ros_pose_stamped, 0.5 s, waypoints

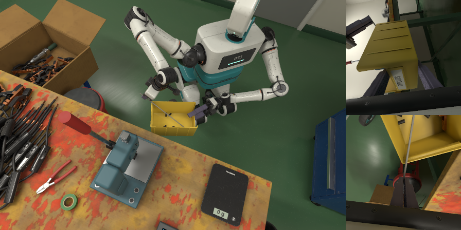R 138 -509 814, -35 -30 -89, 65 -76 0, 4. L 280 -306 685, 15 -99 -1, -1 0 -100, 68. Camera 687 -640 1659, -41 23 -88, 38 92 6
right_pose: {position: {x: 0.1381, y: -0.5094, z: 0.8140}, orientation: {x: 0.911, y: 0.338, z: -0.222, w: 0.081}}
right_gripper: {position: 0.0036}
left_pose: {position: {x: 0.2802, y: -0.3064, z: 0.6854}, orientation: {x: -0.056, y: 0.707, z: -0.703, w: 0.052}}
left_gripper: {position: 0.0684}

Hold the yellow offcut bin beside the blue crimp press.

right_pose: {position: {x: 0.1380, y: -0.5092, z: 0.8143}, orientation: {x: 0.911, y: 0.338, z: -0.221, w: 0.082}}
right_gripper: {position: 0.0236}
left_pose: {position: {x: 0.2799, y: -0.3064, z: 0.6871}, orientation: {x: -0.056, y: 0.701, z: -0.709, w: 0.051}}
left_gripper: {position: 0.0584}
